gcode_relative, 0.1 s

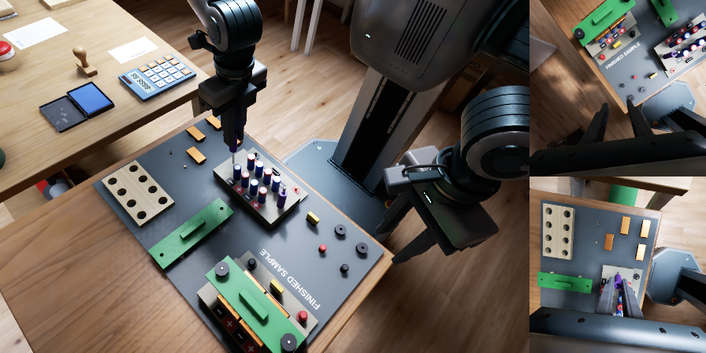R 525 -97 135, 0 0 -100, -100 -4 0, 17. L 505 281 198, 0 0 -100, -42 -91 0, 42. Camera 825 264 662, -44 -37 -82, -73 68 8

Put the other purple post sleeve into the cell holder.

T1 G91 G1 X-0.1 Y0.9 Z-10.9 A0.0 B0.0 C0.0 S0.0
